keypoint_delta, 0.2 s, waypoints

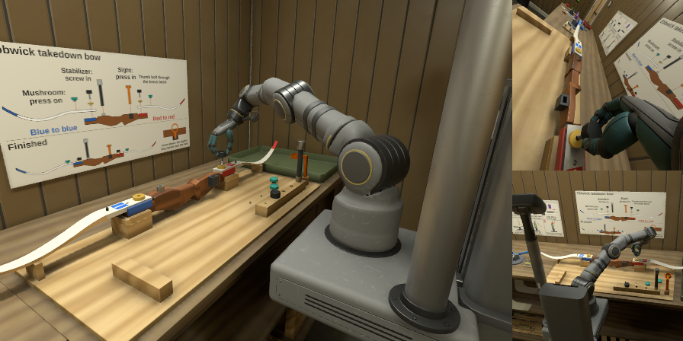R -112 240 985, 0 100 0, -93 0 -36, 25, tips 13 20 104, 20 57 105, 5 58 105. Base. Camera 388, 1 29 96, 100 -3 0

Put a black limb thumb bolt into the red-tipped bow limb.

R500507500486501495514501505t501518495i499491498m500491497 B501501500
